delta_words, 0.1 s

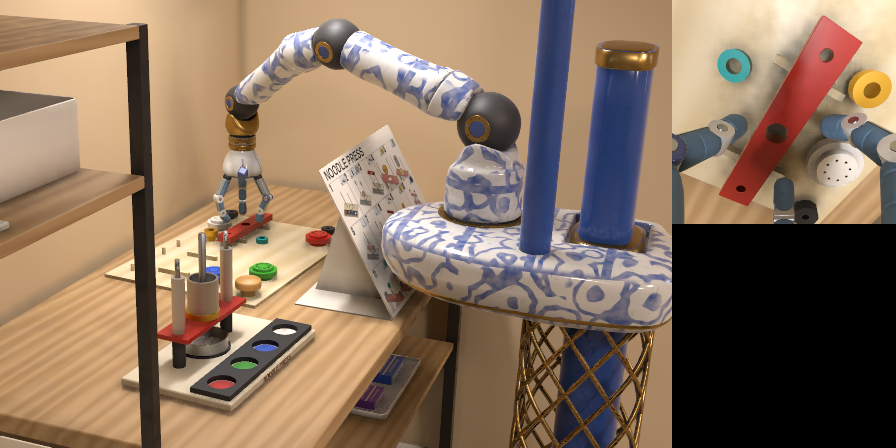R -189 670 2095, 0 100 -1, -91 1 41, 64, tips 0 -40 147, 34 20 147, -34 20 147. Base. Camera 725, 1 31 95, 100 -3 0

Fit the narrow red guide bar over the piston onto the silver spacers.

R down 19 near 1 close 1t500502500i499499500m501499500 B500500500
